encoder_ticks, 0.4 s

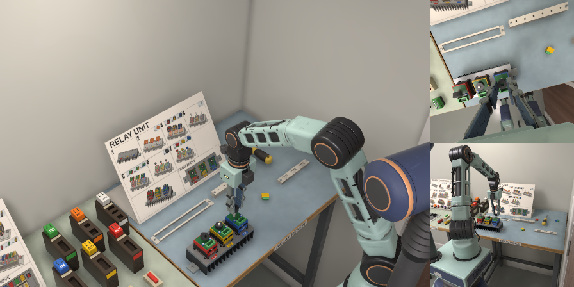R joints -31 25 -25 104 12 54 -5, 494 89 144, 0 -1 -100, 11 -99 1, 23. Torso joints 365. Base. Camera -337 883 1382, 58 -49 -65, -62 -78 4
1696,2332,1764,3229,2187,2663,1987,23,365,0,0,2048

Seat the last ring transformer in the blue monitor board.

1692,2335,1759,3231,2194,2660,1978,19,365,0,0,2048
